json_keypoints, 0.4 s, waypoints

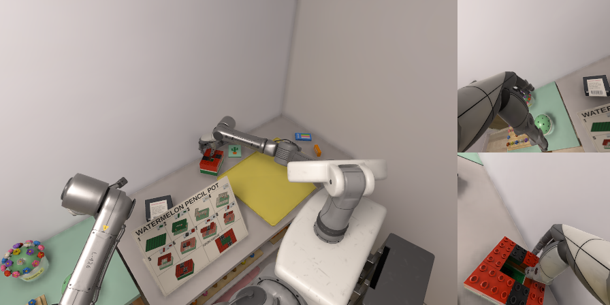R 806 -384 872, 0 0 -100, 93 36 0, 14, tips 15 30 134, 17 71 136, 7 48 68, -11 47 60. L 606 296 1240, 0 0 -100, -100 0 0, 104, tips 9 10 133, 25 -112 135, 6 -113 135, -11 -113 131. Base. Camera 17 417 1913, 46 -57 -68, -79 -62 -1
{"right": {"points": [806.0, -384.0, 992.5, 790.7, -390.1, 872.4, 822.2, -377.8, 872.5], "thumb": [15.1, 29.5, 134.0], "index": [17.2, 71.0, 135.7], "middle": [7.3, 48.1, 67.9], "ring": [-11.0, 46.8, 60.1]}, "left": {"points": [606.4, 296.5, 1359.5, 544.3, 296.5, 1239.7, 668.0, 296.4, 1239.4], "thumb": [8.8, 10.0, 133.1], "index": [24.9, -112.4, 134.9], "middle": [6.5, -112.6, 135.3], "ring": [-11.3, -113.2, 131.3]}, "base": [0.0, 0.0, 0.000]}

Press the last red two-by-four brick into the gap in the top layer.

{"right": {"points": [805.9, -383.6, 990.3, 789.7, -390.0, 870.3, 822.5, -377.2, 870.4], "thumb": [15.1, 28.4, 134.0], "index": [17.6, 72.4, 135.8], "middle": [7.3, 47.4, 68.4], "ring": [-10.9, 46.6, 60.1]}, "left": {"points": [606.5, 296.8, 1359.4, 544.4, 296.6, 1239.5, 668.1, 296.6, 1239.3]}, "base": [0.1, 0.0, 0.000]}
